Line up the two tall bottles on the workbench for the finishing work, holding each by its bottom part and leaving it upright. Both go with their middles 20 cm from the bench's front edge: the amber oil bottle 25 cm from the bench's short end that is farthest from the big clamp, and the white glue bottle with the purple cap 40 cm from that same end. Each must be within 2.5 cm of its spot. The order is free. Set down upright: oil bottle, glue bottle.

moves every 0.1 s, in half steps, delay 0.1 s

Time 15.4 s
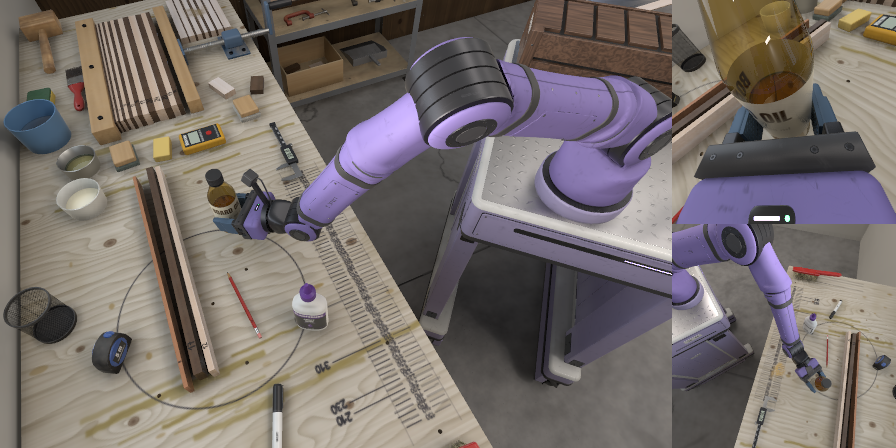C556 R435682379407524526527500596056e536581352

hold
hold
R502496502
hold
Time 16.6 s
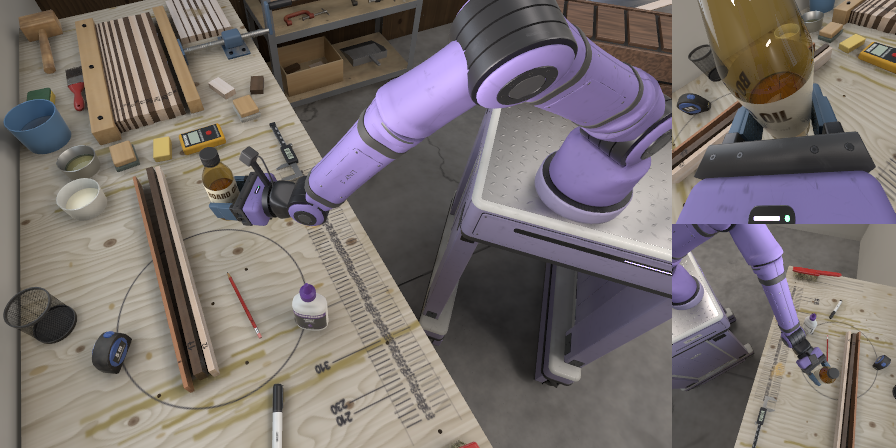C556 R439659373406525523523500597056e546565352

R543414440500492502500
R549426433500492502500
R554436424500490500500
R557448419500490500500
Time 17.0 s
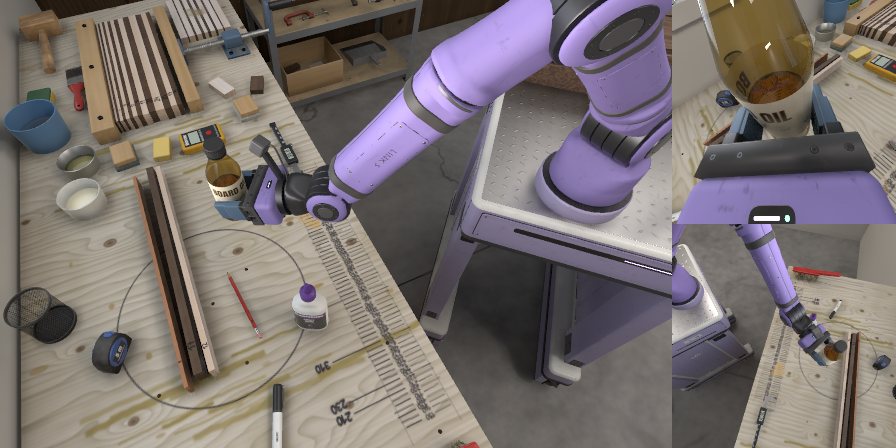C556 R449642359404524517517500598056e561550350

R560458414500492500500
R563470411500492500500
R563480411500490500500
R563490409498490502500
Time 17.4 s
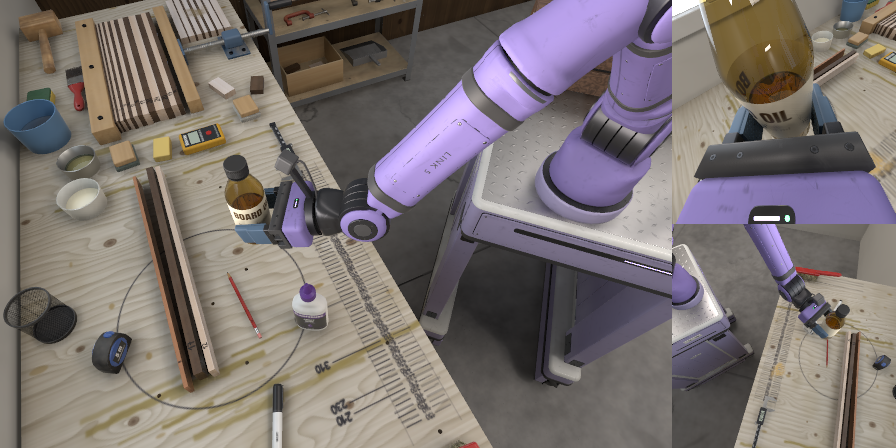C556 R462635340404525510510500599056e574541346

R563498409500492500500
R565506407500492500500
R563512409500490500500
R561520410500490500500
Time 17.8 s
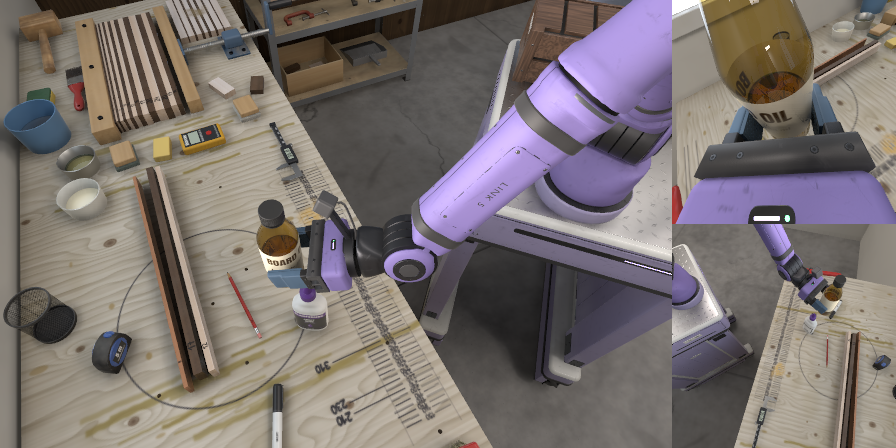C556 R476636320403524504504500600056e583539340

R559528412500492500500
R558540415500492502500
R554554424500490502500
R544572436498490500500
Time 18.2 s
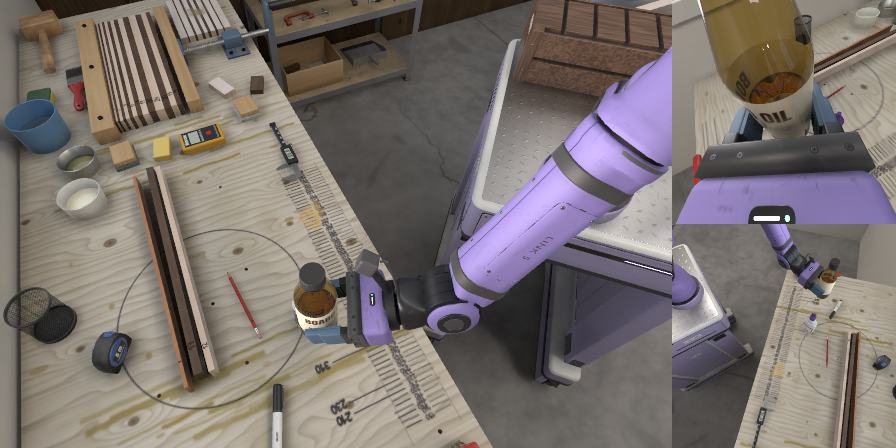C556 R489643302403524497497500600056e588542331

R535586450500490500500
R524596467500490500500
R516602480500492500500
R510602488500494500500
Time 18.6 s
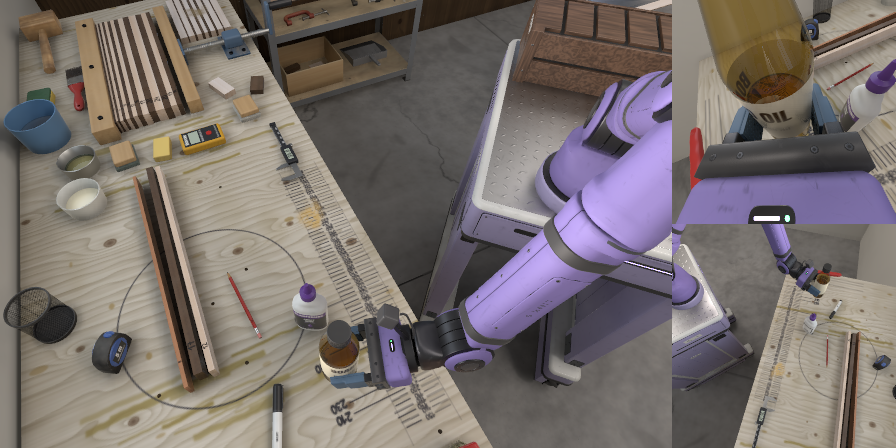C556 R496664292403524490490500599056e585555319

R507596493500494500500
R504584497
R504570499
R504552499
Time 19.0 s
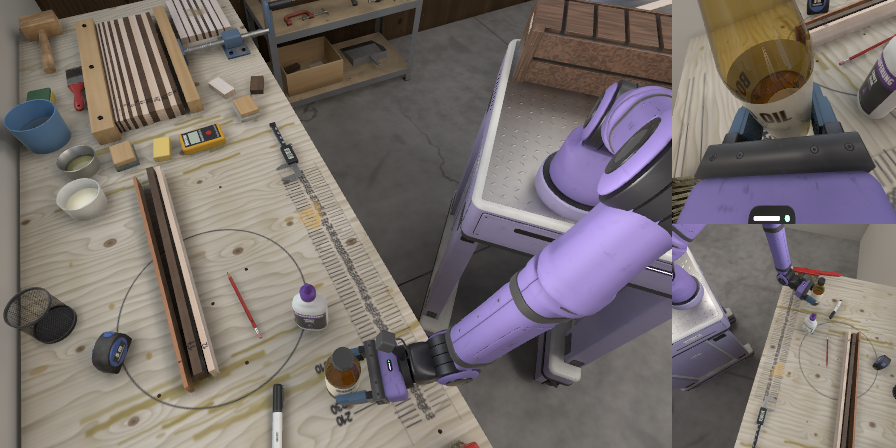C556 R497684290404524487487500599056e578571309

R502538500
R500526502
R502518502
R502506502
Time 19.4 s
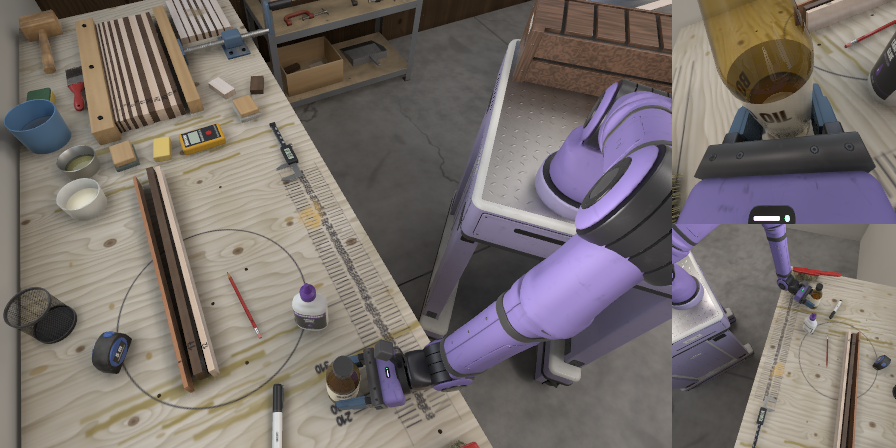C556 R497693290404524487487500599056e575580305

hold
hold
R504498501500500500539
R509496502
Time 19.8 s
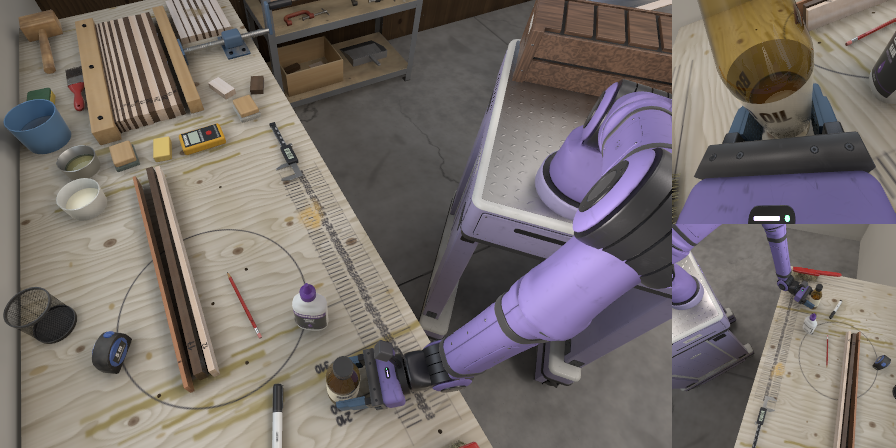C556 R497693290404524487487500599056e575581305

R521494504
R534490505e510486500
R557482507e522476499
R575472509e536466497
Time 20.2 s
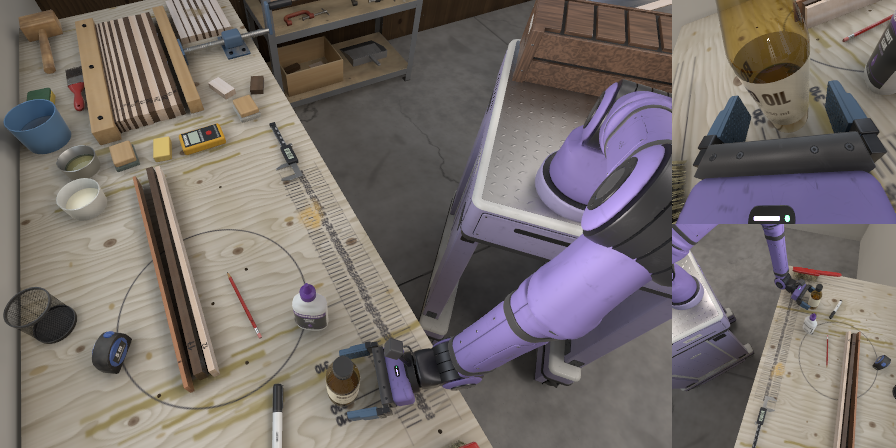C556 R503692291404524487487500599094e576580305

R586460509
R582452510
R571442510
R561436508
